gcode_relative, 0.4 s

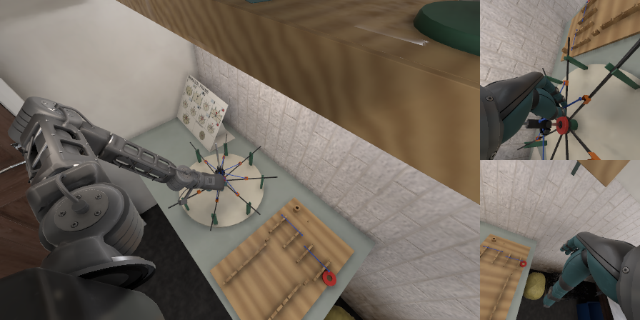R 362 -49 1300, 0 0 -100, 100 0 0, 96, tips 15 -12 123, 21 106 124, 4 106 125, -13 107 122. L 275 514 902, 19 37 -91, -93 38 -4, 0, tips 15 -39 125, 24 -53 126, 6 -56 126, -10 -41 60. Base. Camera 190 70 1640, 25 58 -78, 92 -40 0

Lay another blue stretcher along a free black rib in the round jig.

T2 G91 G1 X0.2 Y0.3 Z-9.5 A-1.8 B1.3 C0.0 S0.4
